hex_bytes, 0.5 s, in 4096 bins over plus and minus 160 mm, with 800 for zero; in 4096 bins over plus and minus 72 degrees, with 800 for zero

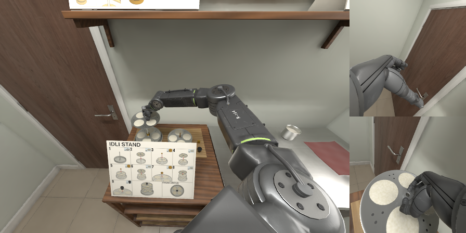R -180 479 543, -24 96 -17, -56 1 83, 9, tips 14 24 91, 15 53 92, 6 38 53, -8 36 47, -18 35 43. L -376 82 191, 4 40 92, 100 3 -6, 81, tips 13 10 103, 18 -89 104, 3 -89 105, -11 -90 102, -24 -88 86. Base. Head -35 40. Camera 1604, 0 65 76, 100 0 0

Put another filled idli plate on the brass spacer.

80B807801800800800FFF8008008008008008008008008008008008008008008008018087FB800800800000800800800800800800800800800800800800800800800800800800800800
